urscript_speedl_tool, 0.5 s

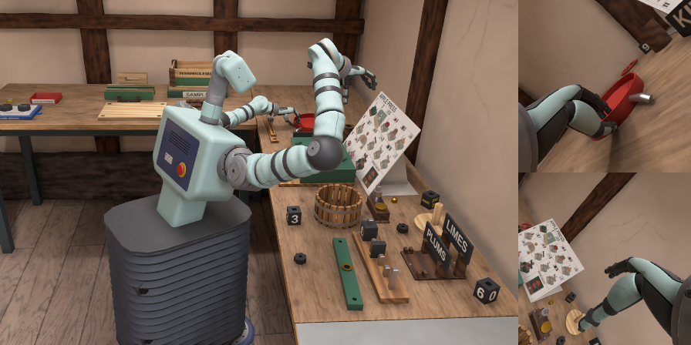R 310 465 1404, 30 94 17, 82 -34 46, 81, tips 13 -10 103, 18 89 104, 3 90 105. L 201 887 2203, 51 85 14, -81 53 -24, 13, tips 13 -26 104, 18 -53 105, 3 -51 105. Base. Camera 1689, 1 47 88, 100 -3 0

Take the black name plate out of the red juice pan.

speedl(in_tool([0.000, 0.000, 0.000, 0.00, 0.00, 0.00]), a=5) # right
rq_move(0) # right
set_thumb([0.000, 0.000, 0.000]) # right
set_index([0.000, 0.000, 0.000]) # right
set_middle([0.000, 0.000, 0.000]) # right
speedl(in_tool([0.001, 0.002, 0.003, 0.00, 0.00, 0.00]), a=5) # left
rq_move(240) # left
set_thumb([0.000, 0.005, 0.000]) # left
set_index([0.000, 0.013, 0.000]) # left
set_middle([0.000, 0.012, 0.000]) # left
set_base([0.000, 0.000, 0.000])
